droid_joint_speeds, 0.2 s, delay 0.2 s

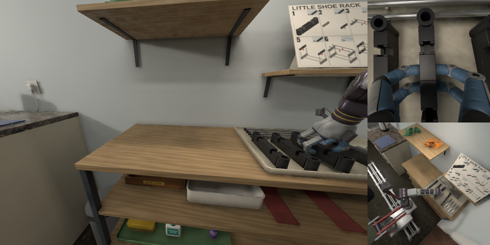R joints 31 8 101 14 52 53, 800 -241 26, 37 0 -93, -1 -100 0, 21, tips 18 -19 129, 18 18 129, -18 18 129, -18 -19 129. Torso joints 95. Base. Head 7 18. Camera 327 201 271, 94 11 -31, 12 -99 0

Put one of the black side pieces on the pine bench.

[-0.22, -0.17, -0.11, -0.12, 0.23, 0.31, 0.95, 0.000, 0.000, 0.000, 0.000, 0.000, 0.000, 0.000, 0.000, 0.000, 0.000, 0.000, 0.000, 0.000, 0.000, 0.000, 0.00, 0.00, 0.00]
